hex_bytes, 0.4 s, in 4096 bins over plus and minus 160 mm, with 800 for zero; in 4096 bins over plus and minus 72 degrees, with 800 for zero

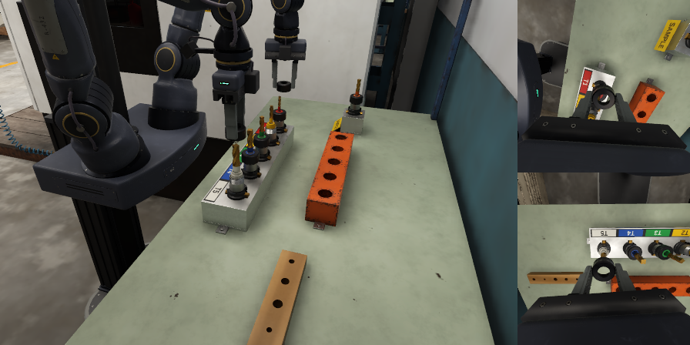R -44 296 642, 0 100 -1, 23 1 97, 41. L 76 323 1006, 0 100 0, 100 0 -9, 41. Base. Camera 1369, 0 53 85, 100 -1 0

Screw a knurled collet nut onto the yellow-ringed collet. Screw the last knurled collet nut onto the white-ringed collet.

81480A8678028017DFB6B3ED6FE7158008087CBB66800800800
